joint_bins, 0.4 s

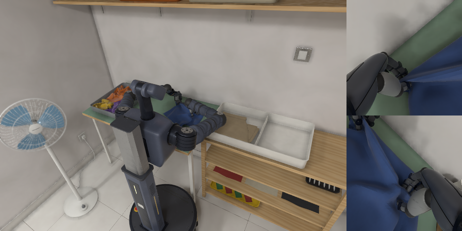R joints 76 12 -90 82 41 -70 71, 616 39 782, 3 1 -100, 99 12 3, 26, tips 15 30 122, 21 70 125, 4 73 125, -13 69 122, -28 71 110. L joints 77 41 -84 77 59 -54 41, 689 228 801, -1 -4 -100, -100 7 0, 4, tips 17 -37 124, 21 -57 126, 4 -55 126, -13 -51 122, -27 -51 109. Torso joints 582. Base. Camera -640 -687 1880, 64 48 -60, 54 -84 -9

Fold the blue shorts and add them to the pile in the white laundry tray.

127 128 128 130 127 127 130 87 128 125 129 128 129 129 128 128 128 128 127 128 128 126 128 128 128 128 128 128 128 128 0 128 128 128 128 128 128 128 128 128 128 129 129 128 128 128 128 128 128 128
